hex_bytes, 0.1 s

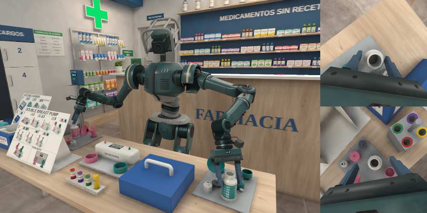R -607 390 1279, -39 90 -20, -46 0 89, 90. L 252 445 636, 6 88 -47, -99 0 -13, 65. Base. Camera 522, 0 23 97, 100 2 0

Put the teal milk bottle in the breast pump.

8008008008008008002E97FF803806800800800C5C800800800
